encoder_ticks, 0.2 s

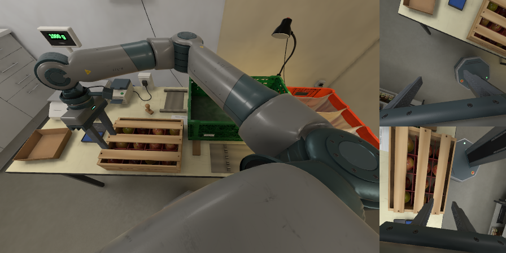R joints 90 4 -85 97 -82 90 34, 482 124 253, -13 7 -99, -85 50 15, 55. L joints 90 88 -65 133 108 -108 48, 353 453 348, 0 0 -100, 0 -100 0, 128. Torso joints 705. Base. Head -29 55. Camera 118 -32 680, 51 -28 -82, -48 -88 0
3072,2089,1077,3153,1111,3070,2440,55,3074,3046,1311,3564,3275,816,2598,128,705,0,0,2048,1720,2669

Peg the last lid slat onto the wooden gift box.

done
